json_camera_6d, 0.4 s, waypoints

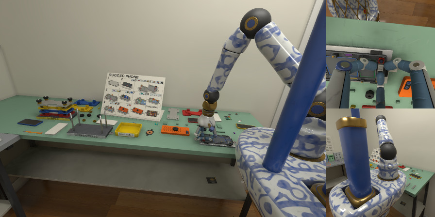R 218 165 875, -5 91 41, -87 -25 43, 18, tips 0 -17 132, 15 8 132, -15 8 132. Base. Camera 504, 5 -92 -40
{"arm": {"position": [0.218, 0.165, 0.875], "rotation": [-0.494, 0.333, -0.803, -0.868, -0.246, 0.432], "gripper": 0.018, "thumb": [0.000, -0.017, 0.132], "index": [0.015, 0.008, 0.132], "middle": [-0.015, 0.008, 0.132]}, "base": [0.000, 0.000, 0.000]}

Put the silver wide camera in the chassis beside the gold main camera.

{"arm": {"position": [0.222, 0.143, 0.868], "rotation": [-0.494, 0.333, -0.803, -0.868, -0.246, 0.432], "gripper": 0.021, "thumb": [0.000, -0.018, 0.132], "index": [0.016, 0.009, 0.132], "middle": [-0.016, 0.009, 0.133]}, "base": [0.000, 0.000, 0.000]}
